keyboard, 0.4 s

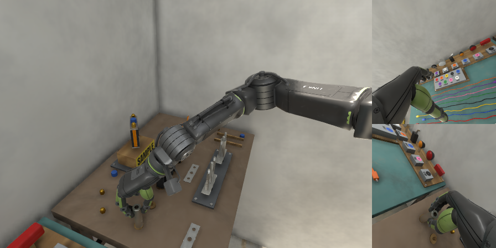R -112 481 357, 0 100 0, -99 0 -14, 14, tips 15 31 124, 24 59 125, 6 61 125, -10 40 65, -21 39 59. L -136 165 -166, 0 100 0, 99 0 -14, 96, tips 15 12 123, 21 -106 124, 4 -106 125, -13 -107 122, -28 -104 102. Base. Camera 547, 2 52 85, 100 -3 0

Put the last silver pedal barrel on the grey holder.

R> r9 x14 thumb 1 2 0 index 0 -2 -1 middle 0 -2 -1 ring 0 -1 -4 little 1 0 -3
